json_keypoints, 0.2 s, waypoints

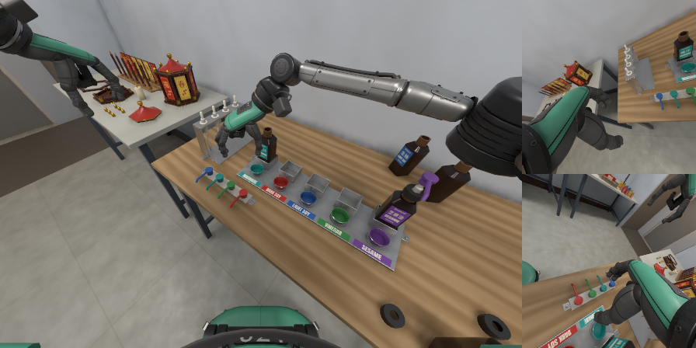R 497 52 209, 1 2 -100, -2 100 2, 74, tips 15 2 125, 24 91 126, 7 91 126, -10 40 66, -22 39 59. L 523 364 335, 0 1 -100, -98 21 0, 67, tips 15 -6 125, 24 -87 125, 6 -88 125, -10 -40 66, -21 -39 60. Base. Head 0 41. Camera 126 -2 517, 68 0 -73, 0 -100 0
{"right": {"points": [496.5, 49.4, 328.7, 498.1, 4.7, 207.8, 496.4, 98.8, 209.7], "thumb": [15.0, 2.1, 124.5], "index": [23.7, 91.2, 125.7], "middle": [6.6, 91.1, 125.7], "ring": [-9.8, 40.4, 66.1], "little": [-21.6, 39.4, 59.1]}, "left": {"points": [523.3, 362.9, 454.9, 481.0, 373.4, 334.9, 565.8, 354.9, 334.8], "thumb": [15.0, -5.7, 124.6], "index": [24.1, -87.3, 125.2], "middle": [6.4, -87.6, 125.3], "ring": [-9.6, -39.9, 65.8], "little": [-21.3, -38.6, 59.8]}, "base": [0.0, 0.0, 0.000], "head": [-0.001, 0.722]}

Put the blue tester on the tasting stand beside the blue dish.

{"right": {"points": [499.5, 50.4, 327.4, 500.4, 5.3, 206.6, 498.7, 99.6, 208.2], "thumb": [15.0, 1.3, 124.5], "index": [23.6, 91.4, 125.6], "middle": [6.6, 91.3, 125.7], "ring": [-9.9, 40.4, 65.5], "little": [-21.7, 39.4, 58.6]}, "left": {"points": [525.4, 365.0, 453.5, 483.2, 374.8, 333.5, 567.8, 357.2, 333.5], "thumb": [15.0, -5.8, 124.6], "index": [24.1, -87.5, 125.2], "middle": [6.4, -87.8, 125.4], "little": [-20.9, -39.1, 59.5]}, "base": [-5.0, -9.6, 0.020]}
